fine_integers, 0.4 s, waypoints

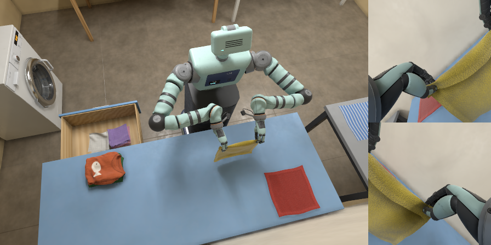R 483 -94 1031, 38 7 -92, 93 0 38, 2, tips 14 36 102, 17 50 105, 4 51 104. L 484 96 1032, 37 -7 -92, -93 0 -37, 3, tips 14 -34 103, 18 -49 106, 4 -50 105. Base. Camera 808 -386 2147, -42 10 -90, 22 98 0
48337,-9398,103108,20269,20448,4698,174,1371,3637,10237,1717,5029,10541,388,5114,10425,48428,9631,103195,-20216,20580,-4705,261,1380,-3446,10287,1791,-4920,10576,382,-5013,10524,0,0,0

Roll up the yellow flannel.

48358,-9661,103082,20284,20455,4734,0,1451,4673,9828,1659,3913,10077,396,4823,10302,48426,9371,103221,-20195,20572,-4672,0,1492,-4700,9796,1692,-3614,10063,337,-4436,10271,-308,3522,0
